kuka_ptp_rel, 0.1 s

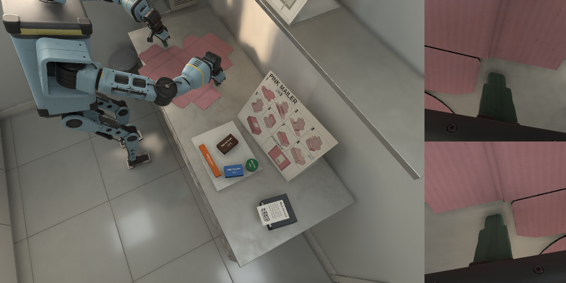R joints 82 25 -69 56 -117 70 -171, 647 -235 17, 19 7 -98, -33 94 1, 0. L joints 79 35 -82 100 -130 82 -94, 496 174 19, 20 7 -98, -36 93 -1, 0. Torso joints 452. Base. Camera 243 -1005 1071, 19 39 -90, 90 -44 0

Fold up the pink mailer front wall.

R: PTP_REL {A1 -0.02, A2 -0.07, A3 -0.03, A4 -0.11, A5 -0.01, A6 -0.05, A7 -0.02}
L: PTP_REL {A1 0.01, A2 0.00, A3 0.00, A4 -0.07, A5 0.03, A6 -0.05, A7 -0.06}
